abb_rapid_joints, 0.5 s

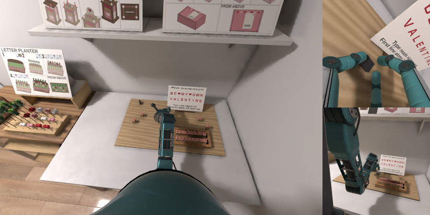R joints -1 15 98 21 -74 69, 630 3 50, 74 -31 -60, -6 -92 40, 30, tips 0 -29 152, 9 5 152, -25 15 152. Torso joints 613. Base. Camera 107 7 724, 64 6 -76, 9 -100 0
MoveAbsJ [-1.5,14.8,98.3,20.6,-73.8,69.2], vmax, fine, tool0;
g_MoveTo 29.5;
Set_thumb [0.0,-29.2,152.4];
Set_index [9.4,5.4,152.2];
Set_middle [-25.2,14.6,152.1];
Set_torso [612.8];
Set_base [0.0,0.0,0.0];

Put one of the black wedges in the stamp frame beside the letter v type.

MoveAbsJ [-1.5,14.3,95.9,21.0,-71.0,68.0], vmax, fine, tool0;
g_MoveTo 29.8;
Set_thumb [0.0,-29.3,152.4];
Set_index [9.0,5.1,152.1];
Set_middle [-25.2,14.7,152.1];
